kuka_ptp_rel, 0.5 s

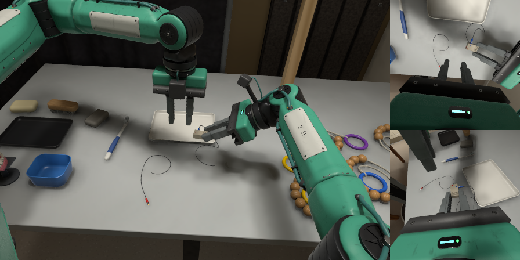R joints 82 3 -87 57 -44 78 -84, 593 168 104, -53 63 -57, 76 65 0, 19. L joints 99 47 -88 113 100 -93 112, 522 193 165, -2 -4 -100, 72 -69 2, 30. Torso joints 557. Camera 205 -252 572, 49 60 -63, 80 -61 4

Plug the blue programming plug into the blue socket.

R: PTP_REL {A1 -1.72, A2 -16.71, A3 1.01, A4 -22.32, A5 -1.70, A6 -4.65, A7 -0.84}
R: GRIP(0.0)
L: PTP_REL {A1 0.31, A2 0.98, A3 0.34, A4 1.08, A5 0.43, A6 -0.41, A7 0.21}
L: GRIP(30.3)
